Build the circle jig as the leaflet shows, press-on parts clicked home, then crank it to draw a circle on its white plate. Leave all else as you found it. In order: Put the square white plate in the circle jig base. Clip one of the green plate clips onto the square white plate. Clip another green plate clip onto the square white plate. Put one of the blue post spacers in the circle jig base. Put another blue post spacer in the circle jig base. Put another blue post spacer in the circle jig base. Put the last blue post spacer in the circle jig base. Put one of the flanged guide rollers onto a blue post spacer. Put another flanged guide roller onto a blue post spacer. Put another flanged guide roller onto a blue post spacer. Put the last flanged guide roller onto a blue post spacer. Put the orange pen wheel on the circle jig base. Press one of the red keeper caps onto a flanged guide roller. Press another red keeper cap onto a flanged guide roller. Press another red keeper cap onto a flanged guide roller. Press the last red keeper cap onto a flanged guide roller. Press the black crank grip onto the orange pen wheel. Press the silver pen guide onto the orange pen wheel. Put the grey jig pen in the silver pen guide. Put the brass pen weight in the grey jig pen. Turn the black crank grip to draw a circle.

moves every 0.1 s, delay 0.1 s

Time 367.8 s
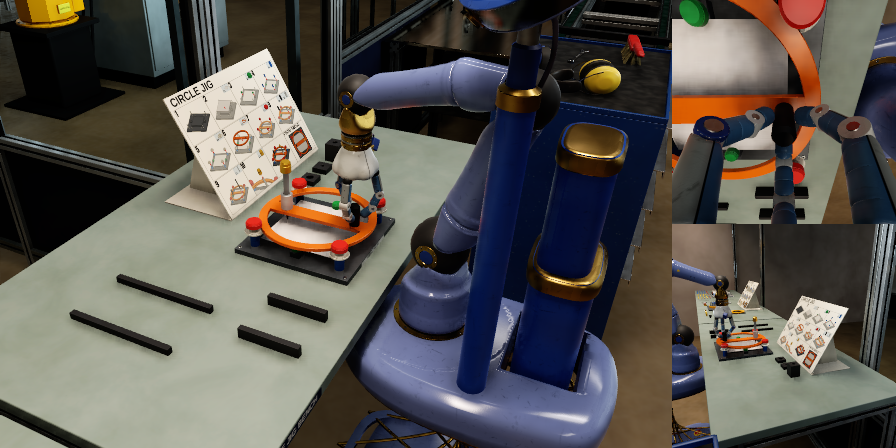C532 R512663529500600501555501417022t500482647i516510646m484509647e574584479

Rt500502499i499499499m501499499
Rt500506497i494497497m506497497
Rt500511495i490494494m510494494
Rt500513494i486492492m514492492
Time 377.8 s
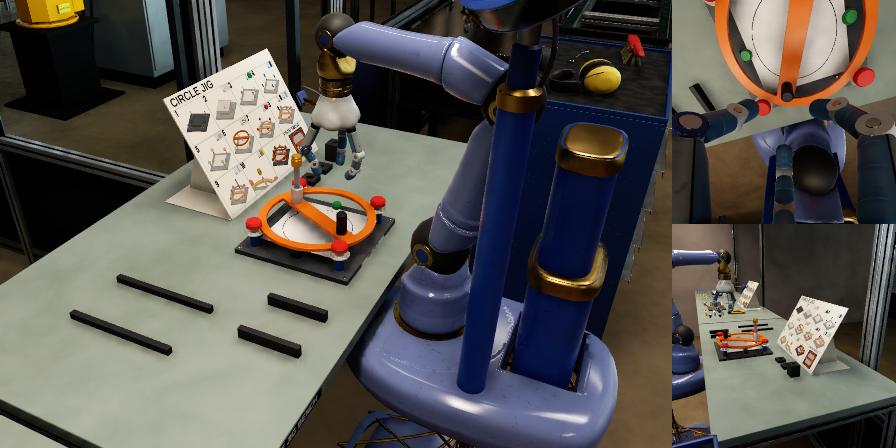C532 R502632522500600501596500529054t500465646i530518647m470518647e568583476

R499489502500494499500
R499496501
hold
R500500500
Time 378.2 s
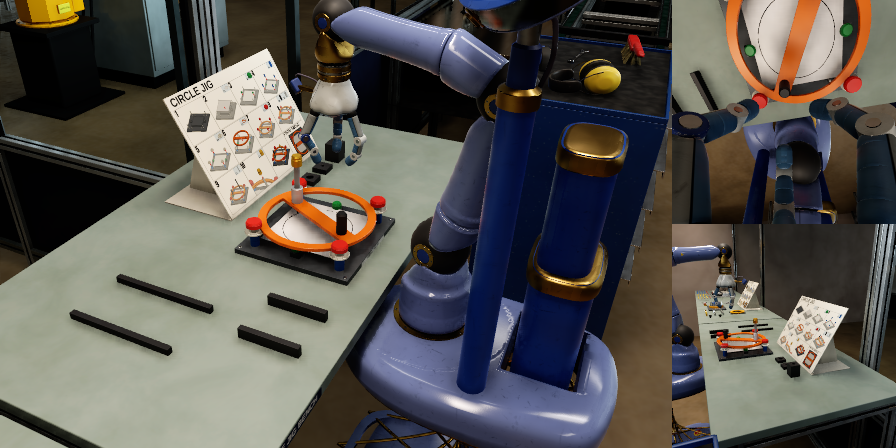C532 R501627523500600501592499539054t500465646i530518647m470518647e567582478

hold
hold
hold
hold
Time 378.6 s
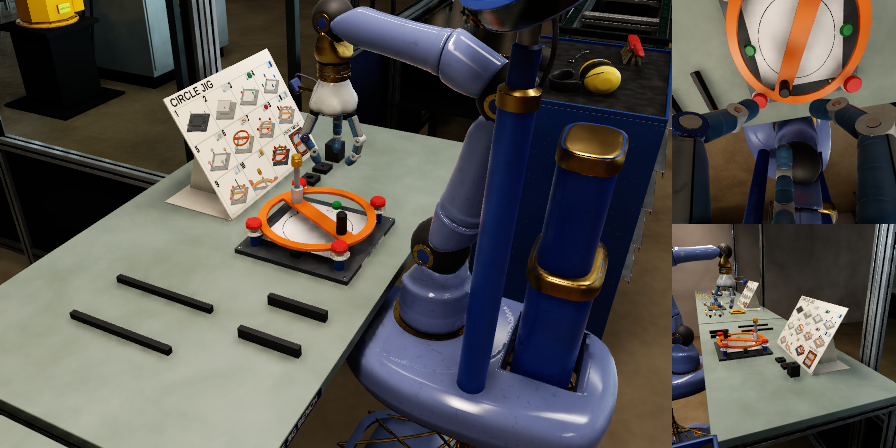C532 R501627523500600501592499539054t500465646i530518647m470518647e567582478

hold
hold
hold
hold
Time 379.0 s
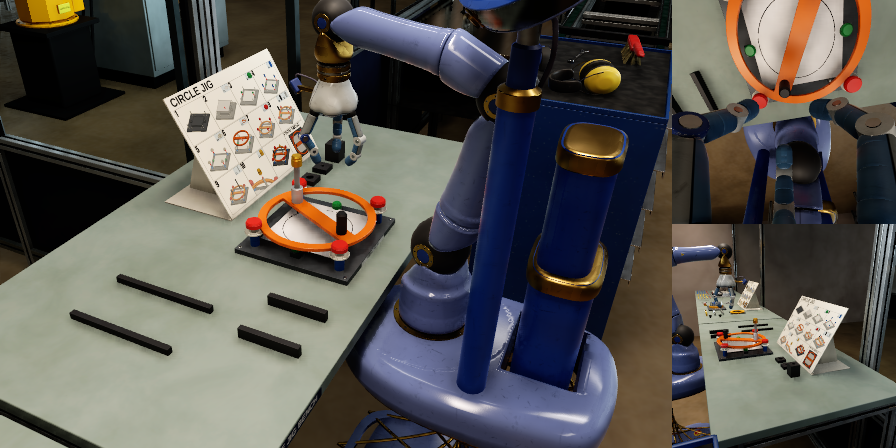C532 R501627523500600501592499539054t500465646i530518647m470518647e567582478

done
